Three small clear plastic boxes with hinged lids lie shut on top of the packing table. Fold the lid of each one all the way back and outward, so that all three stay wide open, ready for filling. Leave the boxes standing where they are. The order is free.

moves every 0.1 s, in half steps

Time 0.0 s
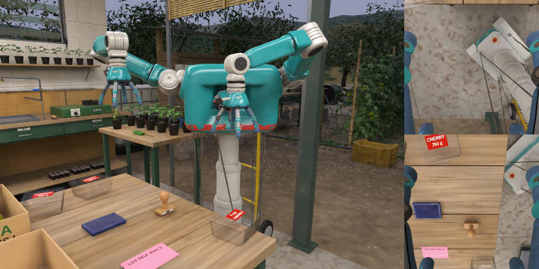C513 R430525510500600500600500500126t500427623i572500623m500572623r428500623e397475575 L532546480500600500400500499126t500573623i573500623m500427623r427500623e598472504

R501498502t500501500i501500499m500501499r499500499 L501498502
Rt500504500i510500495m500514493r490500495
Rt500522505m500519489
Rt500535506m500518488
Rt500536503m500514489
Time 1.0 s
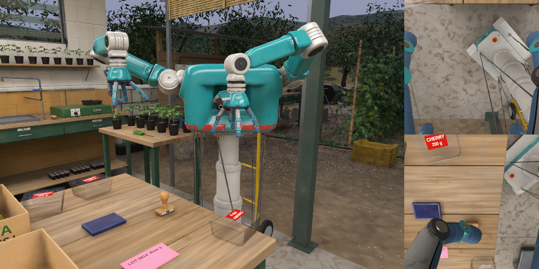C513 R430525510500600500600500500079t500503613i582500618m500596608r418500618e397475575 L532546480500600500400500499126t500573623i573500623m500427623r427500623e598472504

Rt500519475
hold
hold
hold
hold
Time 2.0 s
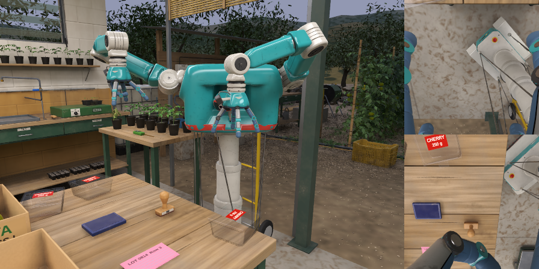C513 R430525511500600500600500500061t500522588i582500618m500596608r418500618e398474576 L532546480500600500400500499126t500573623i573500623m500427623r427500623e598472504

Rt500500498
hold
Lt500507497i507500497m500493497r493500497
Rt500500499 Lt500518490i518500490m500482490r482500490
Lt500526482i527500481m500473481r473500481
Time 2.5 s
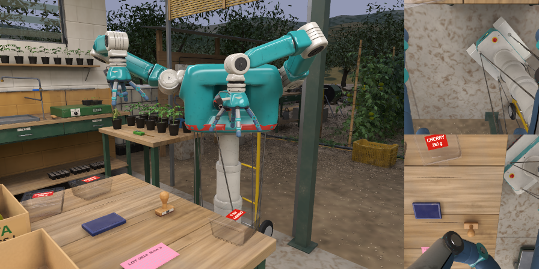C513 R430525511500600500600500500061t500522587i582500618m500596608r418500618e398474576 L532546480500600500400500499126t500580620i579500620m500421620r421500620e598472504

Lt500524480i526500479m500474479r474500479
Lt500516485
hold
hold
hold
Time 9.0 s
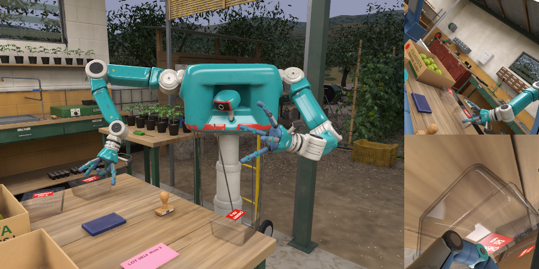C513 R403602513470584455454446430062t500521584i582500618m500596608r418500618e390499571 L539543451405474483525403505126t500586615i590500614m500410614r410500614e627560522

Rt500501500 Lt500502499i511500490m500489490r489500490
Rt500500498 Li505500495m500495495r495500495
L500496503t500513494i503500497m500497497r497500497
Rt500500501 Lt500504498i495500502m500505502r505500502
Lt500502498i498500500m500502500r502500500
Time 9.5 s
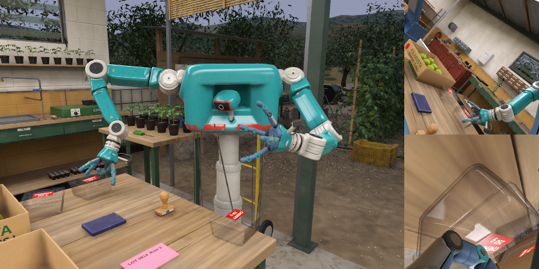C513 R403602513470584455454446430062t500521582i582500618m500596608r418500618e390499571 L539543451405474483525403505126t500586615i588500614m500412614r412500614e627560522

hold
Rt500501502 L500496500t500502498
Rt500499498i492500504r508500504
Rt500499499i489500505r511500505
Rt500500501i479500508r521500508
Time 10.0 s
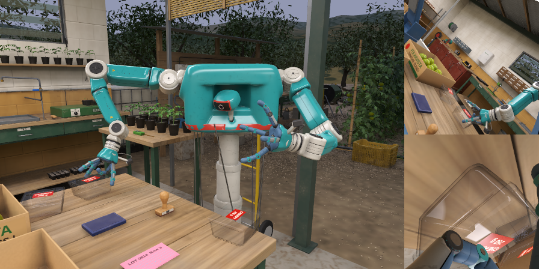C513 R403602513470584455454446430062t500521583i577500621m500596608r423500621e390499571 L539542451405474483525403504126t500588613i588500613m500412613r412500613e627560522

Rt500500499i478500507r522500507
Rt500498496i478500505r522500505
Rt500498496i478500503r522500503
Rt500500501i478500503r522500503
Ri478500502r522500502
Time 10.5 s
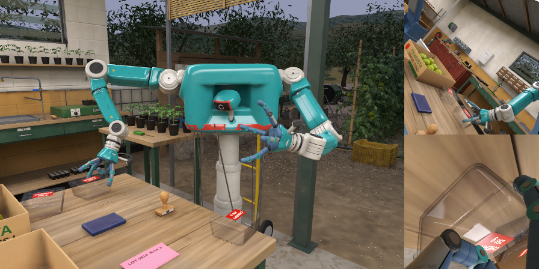C513 R403601513470584455454446430063t500520581i560500626m500596608r439500626e390499571 L539542451405474483525403505126t500588613i588500613m500412613r412500613e627560522

Rt500502504i478500502r522500502
Rt500502504
Rt500502505
Rr522500502
hold
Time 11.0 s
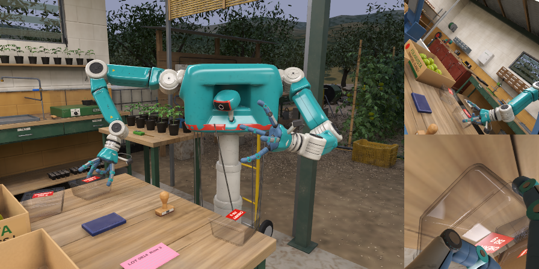C513 R403601513470584455454446430060t500523587i559500626m500596608r439500626e390499571 L539542451405474483525403504126t500588613i588500613m500412613r412500613e627560522

hold
hold
R498500501
R497500500
hold
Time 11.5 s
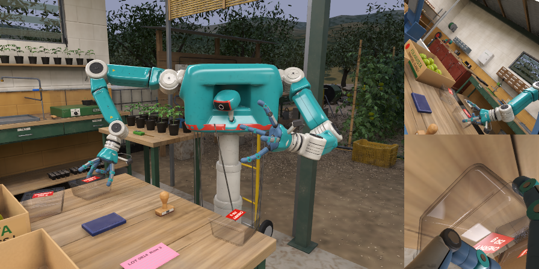C513 R403602513470584455454446430060t500523588i559500626m500596608r440500626e390499571 L539542451405474483525403505126t500588613i588500613m500412613r412500613e627560522

hold
R500474497 Lt500499501i498500501m500502501r502500501
R505448494502500499500 Lt500498502i496500503m500504503r504500503
R515430484503500498500 Lt500488506i480500509m500520509r520500509
R524424475505500496500 Lt500497502i495500503m500505503r505500503
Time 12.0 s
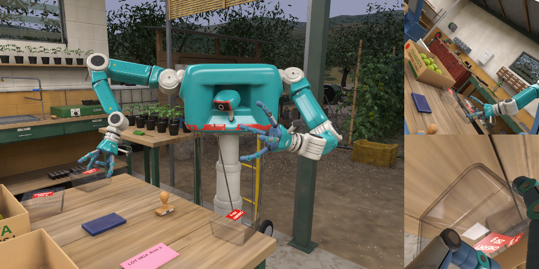C513 R404593511471585456454447429060t500523588i559500626m500596608r440500626e391492573 L539542451405474483525403505126t500585615i583500616m500417616r417500616e627560522

R532422466507500492500 Lt500487506i481500508m500519508r519500508
R543424461507498490500 Lt500499502i503500500m500497500r497500500
R554430458503494483500 Lt500504499i508500497m500492497r492500497
R561440455498490477500
R567450453493488470500 Lt500505497
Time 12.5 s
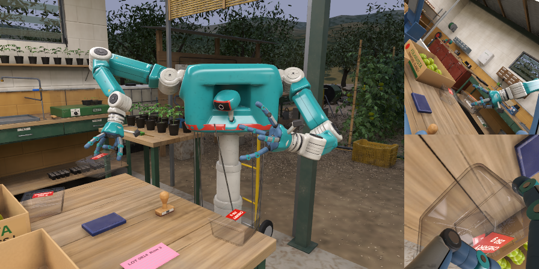C513 R419572499487589457450457425060t500523588i559500626m500596608r440500626e393485573 L539542451405474483525403505126t500584617i583500617m500417617r417500617e627560522

R572456452492486466500
R574456453491484464500 Lm500499499
R574456453490484465500
R573456454490484465500
R573458454491484464500
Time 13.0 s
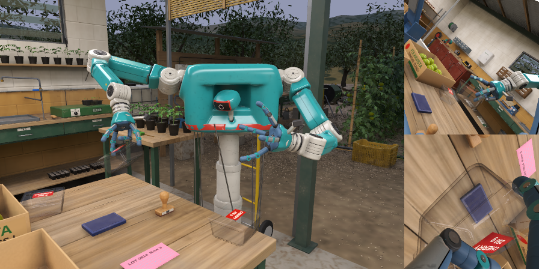C513 R440561486523584450449467421060t500523588i559500626m500596608r440500626e393487570 L539542451405474483525403504126t500585616i584500617m500416616r416500617e627560522

R574458453491486464500
R576458452490486465500
R574458453491484467500
R574458453491484467500e504530452
R574458453491484464500
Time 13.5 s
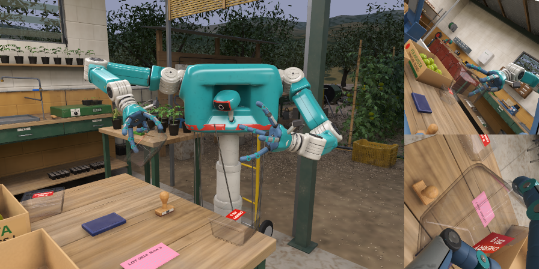C513 R462549472555567450452476416060t500523588i559500626m500596608r440500626e393495559 L539543451405474483525403504126t500585616i584500617m500416616r416500617e627560522

R574458453491484464500
R574458453490486465500
R574458453490486465500 L494496502
R574458453490484465500 L465488496
R576458452490484465500 L434480491
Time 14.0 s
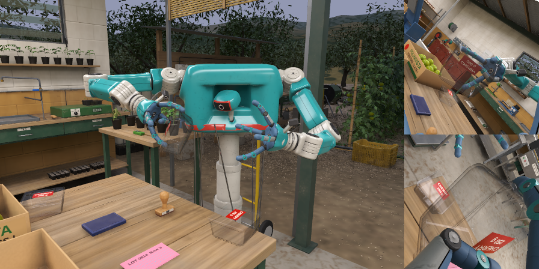C513 R481539460578543454458483411060t500523588i559500626m500596608r440500626e397511543 L536542450405474483525403505126t500585616i584500617m500416616r416500617e625560521

R574460453491486464500 L423476490
R570462456491486467500 L428478490
R544474475493490480500 L442480493
R515488494498498494500 L454484494
L459486498
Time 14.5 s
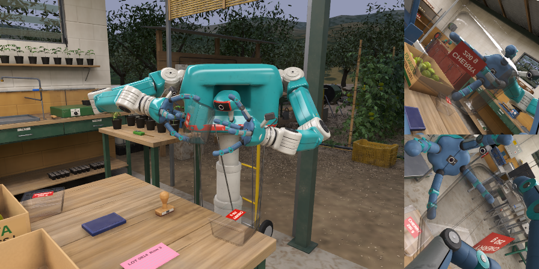C513 R495531451589522461463486408060t500523588i559500626m500596608r440500626e407526532 L519537447405474483525403504126t500585616i584500617m500416616r416500617e612555515

L462486498
L466488495
L466488495
L465488496
L466486498
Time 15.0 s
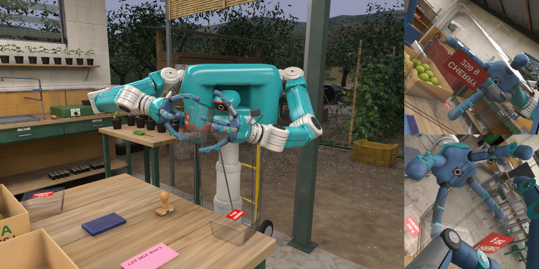C513 R495531451589522461463486408060t500523588i559500626m500596608r440500626e406526532 L507534445405474483525403505126t500585616i584500617m500416616r416500617e603552512

L479490498
hold
hold
hold
L500498503
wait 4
Lt500493504i493500504m500505503r507500504
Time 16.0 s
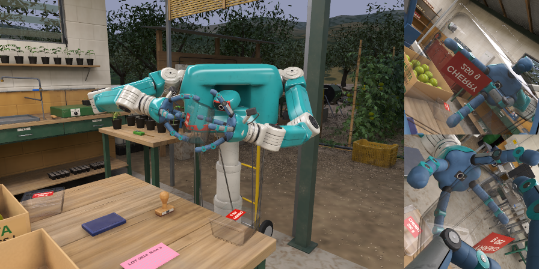C513 R495531451589522461463486408060t500523588i559500626m500596608r440500626e406525532 L506534445405474483525403505126t500585616i584500617m500416616r416500617e601550511

hold
Li493500504m500505503r507500504
Lt500497502i494500503m500505503r506500503
Lt500498502i495500503r505500503
Lt500498502i495500503m500504503r505500503
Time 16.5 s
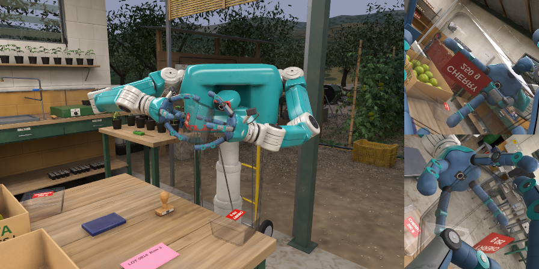C513 R495531451589522461463486408060t500523588i559500626m500596608r440500626e406525532 L506534445405474483525403505126t500577621i575500621m500422620r425500621e601550511

Lt500496502i496500502m500504503r504500502
Lt500495502i495500501m500505503r505500501
Lt500495501i495500500m500507501r505500500
Li496500500m500507501r504500500
Lt500497500i496500500r504500500
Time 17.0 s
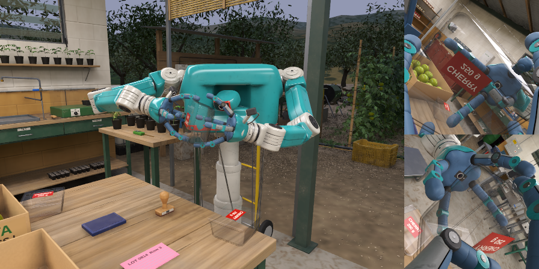C513 R495531451589522461463486408060t500523588i559500626m500596608r440500626e406525532 L506534445405474483525403505126t500571623i569500623m500429623r431500623e601550511

Lt500495500i496500500m500504500r504500500
Li496500500m500504500r504500500
Lt500496500i496500500m500504500r504500500
Lt500497500i496500500m500504500r504500500
R500496503 Lt500497500i501500500m500504500r504500500
Lt500497500m500499500r504500500
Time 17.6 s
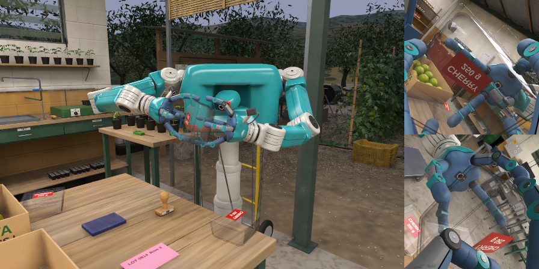C513 R495531451589522461463486408060t500523588i559500626m500596608r440500626e406525532 L506534445405474483525403505113t500563623i564500623m500437623r439500624e601550511

Lt500496500r499500500
hold
Lt500497500
Lt500497500
Lr499500500
hold
Lt500499500
hold
Lt500502500
Lt500494501i484500502m500515502r515500501
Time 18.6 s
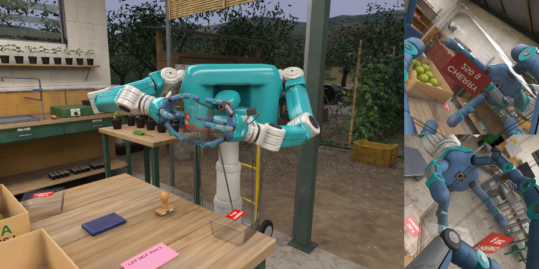C513 R495531451589522461463486408060t500523588i559500626m500596608r440500626e406525532 L506534445405474483525403505109t500557623i565500623m500435623r437500624e601550511

Lt500501500i497500500m500503500r502500500
Lt500499499i502500499m500498499r498500499
Lt500501499
Li501500500
Lt500499500m500499500
Lt500499500
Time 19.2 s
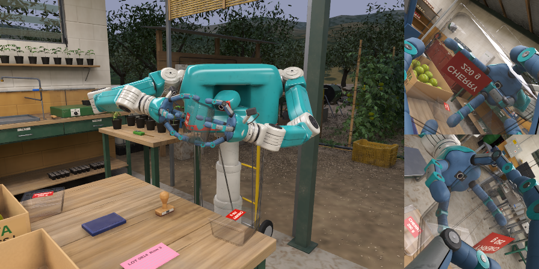C513 R495531451589522461463486408060t500523588i559500626m500596608r440500626e406525532 L506534445405474483525403505107t500555623i565500623m500435623r438500623e601550511

hold
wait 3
Lt500502501i498500501m500503501r503500501
Lt500487501i473500502m500527502r527500501
Lt500502500i497500500m500503500r504500500
Lt500502499i502500499m500497499r498500499
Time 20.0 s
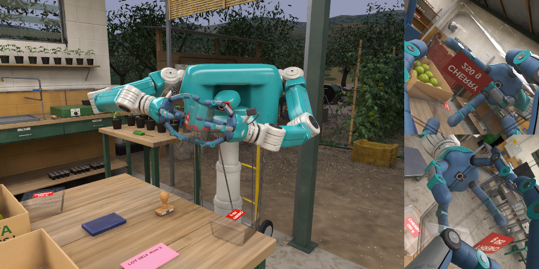C513 R495531451589522461463486408060t500523588i559500626m500596608r440500626e406525532 L506534445405475483525403505099t500551624i563500624m500439624r441500624e601550511

Lt500496500i481500501m500518501r519500500
Lt500476498i456500498m500543497r543500495
Lt500462492i437500486m500562485r560500483
Li438500485m500561484r560500482
hold
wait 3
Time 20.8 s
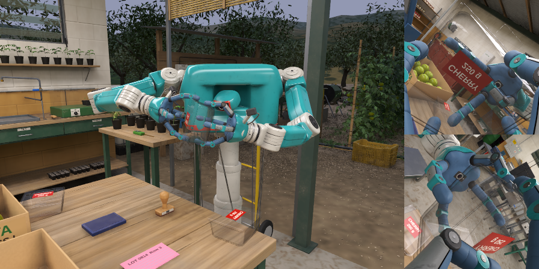C513 R495531451589522461463486408060t500523588i559500626m500596608r440500626e406525532 L506534445405475483525403505095t500549624i561500624m500441624r443500623e601550511

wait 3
L501494504
hold
hold
R501498502
hold
Rt500500503i503500501r497500501
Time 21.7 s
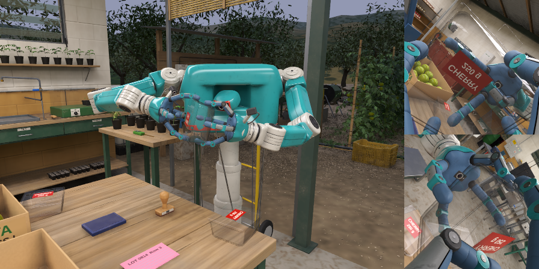C513 R495531451589522461463486408060t500523588i560500626m500596608r440500626e406525532 L506533445405475483525403505095t500549624i561500624m500440624r443500623e601551512

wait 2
Ri500500501r498500500
Rr497500500
Rr497500500
Rt500500499i498500502r496500499
Ri499500501r492500497
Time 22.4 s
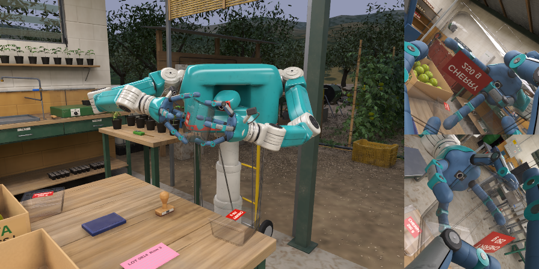C513 R495531451589522461463486408060t500523590i570500625m500596608r430500625e406525532 L506533445405475483525403505095t500549624i561500624m500440624r443500623e601551512

Ri501500500r488500494
Ri504500498r492500496
Rt500500499i505500497r499500499
Ri506500497r504500502 Li439499485r559499482
Rt500499498i504500498 Li439499485r559499482
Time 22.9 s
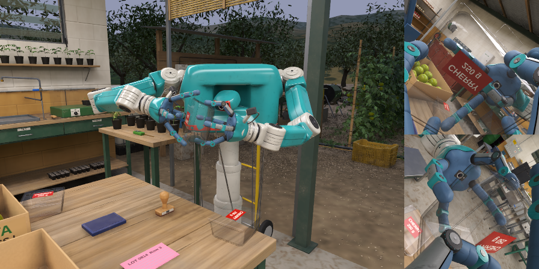C513 R495531451589522461463486408060t500523589i576500623m500596608r423500622e406526532 L506533445405474483525403505095t500550624i561500624m500441624r443500623e601551512

R497496502t500498497i499500500 Li439499485r559499482
R477488502t500498497i496500502 Li439499485r559499482
R457480502497504500500t500500499i497500501 Li439498485r559499482
R450474507497512500500i499500500r500500499 Li439498485r559499482
R454472512496518501500t500501500i501500499r499500499 Li439498485r559498482
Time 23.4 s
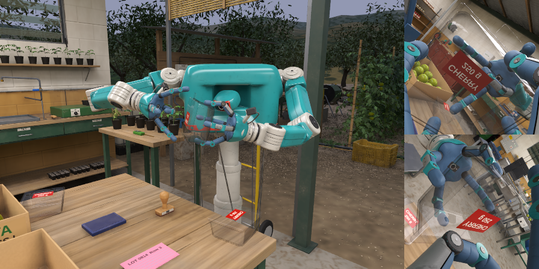C513 R486527452587522455457485411061t500522587i574500623m500596608r426500623e403524536 L506533445405474483525403505095t500550624i561500624m500441624r443500623e601550512

R465468513491526504500e466446542 Li439498485r559498482
R478466514489528508500e472416533 Li439498485r559498482
R492464509487522517500r499500499e481402519 Li439498485r559498482
R501464504487516527500e500398503 Li439498485r559498482
R506466501488512531500e509402496 Li439498485r559498482
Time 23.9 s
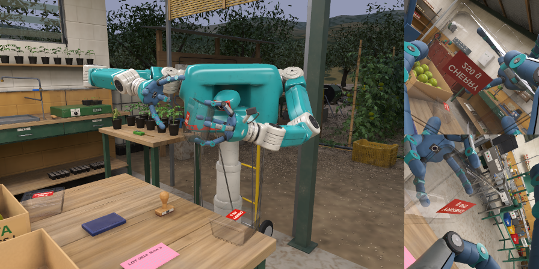C513 R482519453572528436445467423061t500522586i576500622m500596608r424500622e397502543 L506533445405474483525403505095t500550624i561500624m500441624r443500623e601550512

R510468500489510535500e512422493 Li439498485r559498482
R512466499488508538500e513452488 Li439498485r559498482
R513466498488508538500e514474482 Li439498485r559498482
R520472497489508533500 Li439498485r559498482
R529480496492506526500 Li439498485r559498482
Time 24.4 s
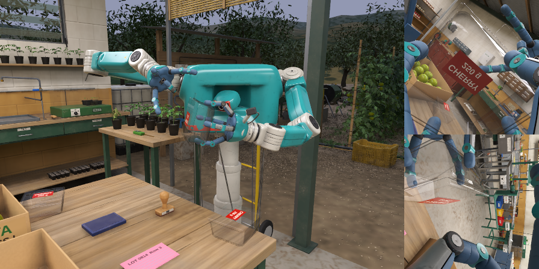C513 R487512452556541428454443432061t500522586i576500622m500596608r424500622e401489539 L506533445405474483525403505095t500550624i561500624m500441624r443500623e601551511

R539490496495504516500 Li439498485r559498482
R548502497496502508500 Li439498485r559498482
R542504499 Li439498485r559498482
R521502502 Li439498485r559498482
Li439498485r559498482
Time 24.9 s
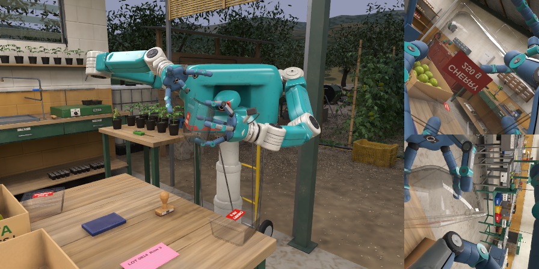C513 R495512451552543426456439434061t500522586i576500622m500596608r424500622e406491530 L506533445405474483525403505095t500550624i561500624m500441624r443500623e601551511

Li439498485r559498482
Li439498485r559498482
Ri498500500r505500501 Li439498485r559498482
Ri486500505r516500505 Li439497485r559498482
Ri478500506r522500506 Li439497485r559498482
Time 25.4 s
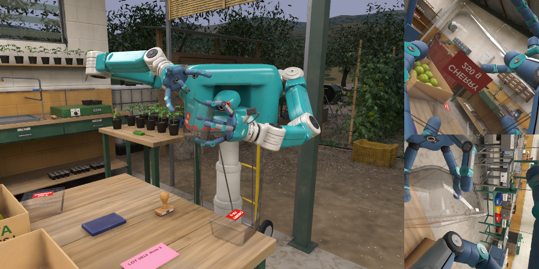C513 R495512452553543426456439434061t500522586i569500624m500596608r433500625e406491530 L506533445405474483525403505095t500550624i561500624m500441624r443500623e601551511

Ri478500506r522500505 Li439497485r559498482
Ri482500503r519500503 Li439497485r559497482
Ri487500501r514500501 Li439497485r559497482
Ri491500499r510500499 Li439497485r559497482
Rt500500502i493500499r507500499 Li439497485r559497482
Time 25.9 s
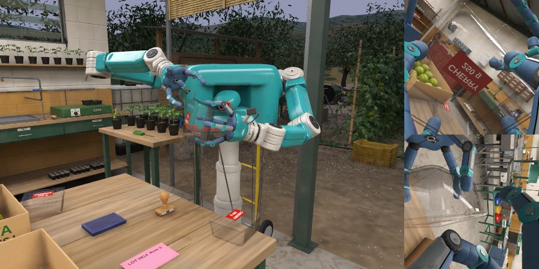C513 R495512452553543426456439434060t500523586i545500628m500596608r457500628e406491530 L506533445405474483525403505095t500550624i561500624m500441624r443500623e601551511

Ri493500498r506500498 Li439497485r559497482
Ri493500498r506500498 Li439497485r559497482
Ri493500498r506500498 Li439497485r559497482
Rt500500499i494500497r506500497 Li439497485r559497482
Ri494500497r505500497 Li439497485r559497482
R503506498 Li439497485r559497482
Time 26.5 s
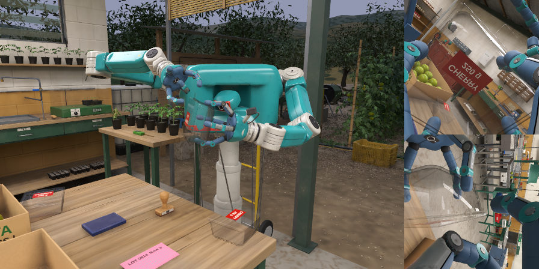C513 R495512451553543426456439434060t500523587i533500624m500596608r468500623e406491530 L506533445405474483525403505095t500550624i561500624m500441624r443500623e601551511

R510520490t500500501 Li439497485r559497482
R511528485 Li439497485r559497482
R508526484 Li439497485r559497482
R502526486t500499499 Li438497485r559497482
R498528484t500497498 Li438497485r559497482
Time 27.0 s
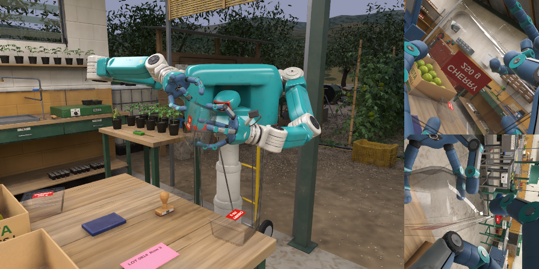C513 R497518448553542427456439433059t500524585i532500623m500596608r469500623e408495527 L507536444405476481523403504095t500549624i562500623m500440624r443500623e602551512

R494528485t500494501 Li438497485r559497482
R493518490t500493503
R489506495t500492504
R486500498t500493503
R484498499500502500500t500496499i498500500
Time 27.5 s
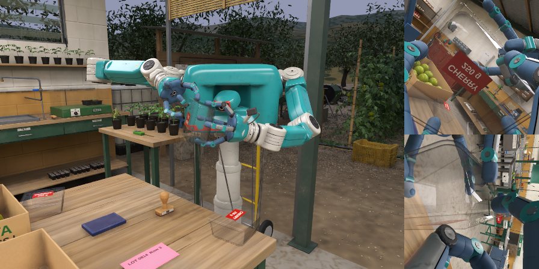C513 R494521445553543427457439433067t500516586i534500624m500596608r469500623e407497528 L506534445405475483525403505095t500549624i561500624m500440624r443500623e601551511

R482498499t500500493i495500499
R480498497t500504487i491500498
R476498495t500507491i486500497e491488514
R469498495t500506502i482500496
R458500494t500504508i480500495
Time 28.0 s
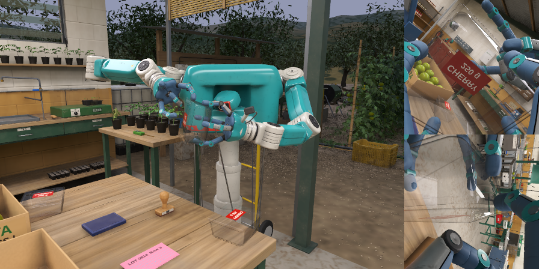C513 R490522445553543427457439433062t500521576i537500624m500596608r469500623e406495530 L504533445404476483523403504095t500549624i561500624m500440624r443500624e601550511

R446506490t500502509i480500495
R448514493t500501507i492500498
R442522493t500500506i506500502
R437532492t500499505i516500504
R434542491i517500503
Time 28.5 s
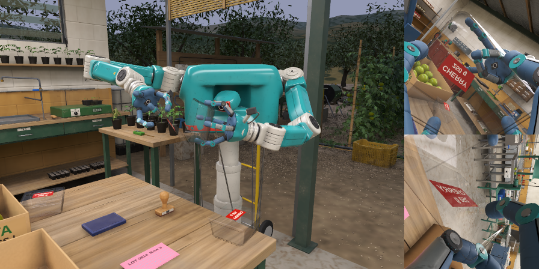C513 R473529441552543426456439434061t500522589i530500623m500596608r469500623e402494537 L506533445405475483525403505095t500549624i561500624m500441624r443500623e601551511

R437550492t500500501i507500501
R448560493t500501498i499500499
R459570495i496500499e499510498
R473576497e501520492
R487578499i498500500e499540488
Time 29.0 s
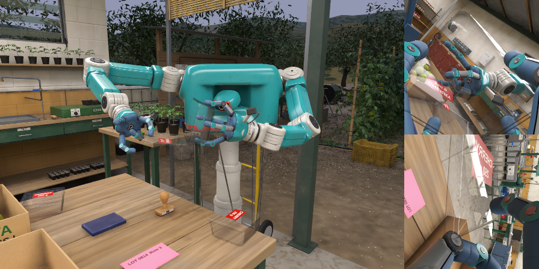C513 R461548439552543426456439434060t500523588i533500623m500596608r469500623e400497538 L506533445405474483525403505095t500549624i561500624m500441624r443500623e601551511

R501578504e498570494 Le500496497
R511568505e498588501
R514552505e501580504
R516542505e504568505
R521530505e505554504
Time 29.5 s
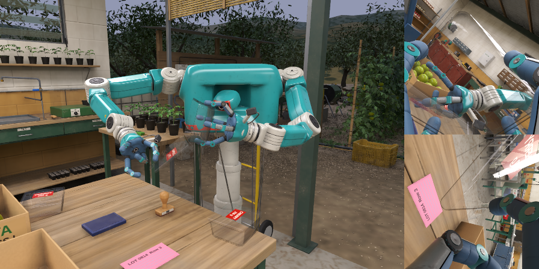C513 R465564440552543426456439434060t500523588i532500623m500596608r469500623e401517538 L506533445405474483525403505095t500549624i561500624m500441624r443500623e601550511

R524528505e508552501
R518520504e507540502
R508508504e504520502
Re501506502
hold
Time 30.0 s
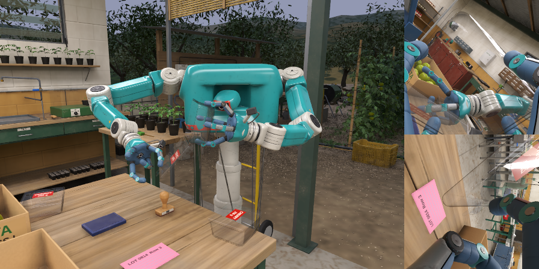C513 R467568440552543426456439434060t500523588i532500623m500596608r469500623e402524538 L506534445404476483524403504095t500549624i561500624m500440624r443500623e602550511

hold
R486478505i499500501
R474458509
R479452508502498499500 Li439501485m499560484r559501482
R490460507502496496500
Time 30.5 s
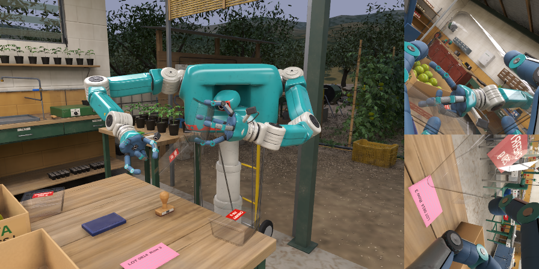C513 R463561442553543427456440433060t500523588i531500624m500596608r469500623e400515539 L506533445405475483525403505095t500549624i561500624m500441624r443500623e601550511

R498464507502496496500i500500499
R500464507503498498500e499452498 Le497502500
R504460509505496494500e494496512
R512460513506494491500e492520516
R519458516506492488500e492518516
